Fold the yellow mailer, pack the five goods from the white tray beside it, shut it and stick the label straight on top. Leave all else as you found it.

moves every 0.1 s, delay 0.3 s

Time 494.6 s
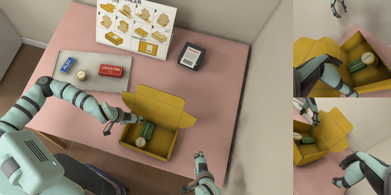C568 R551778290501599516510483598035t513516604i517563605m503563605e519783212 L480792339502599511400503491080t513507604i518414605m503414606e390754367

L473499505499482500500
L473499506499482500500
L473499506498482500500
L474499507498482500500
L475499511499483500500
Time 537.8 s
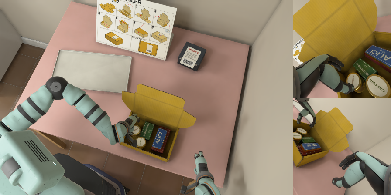C568 R551778290501599516510484598035t513516604i517563605m503563605e519783212 L484797336512599497463502407053t513494605i518428605m503428606e411729355

L494486499504503502500
L498495500502501501500
L499499500
hold
B499499500
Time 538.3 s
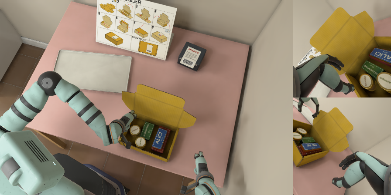C568 R551778290501599516510484598035t513516604i517563605m503563605e519783212 L480783335505599509453510412053t513494605i518428605m503428606e409718353

B493495498
B482488494
B471481490
B461475487
B455470486
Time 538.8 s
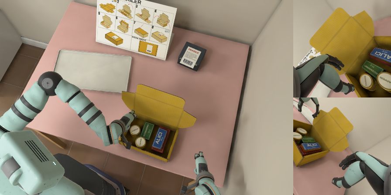C568 R551778289501599516510484598035t513516604i517563605m503563605e520783210 L481784335505599509453510413053t513494605i518428605m503428606e410718352

B453469485
B455470486
B461474487
B470480490
B482488494
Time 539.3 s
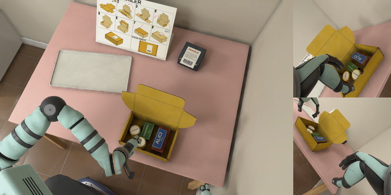C568 R554778255502599517515483597035t513516604i517563605m503563605e519783179 L486783304505599510448511415053t513494605i518428605m503428606e417718326

hold
hold
hold
hold
hold
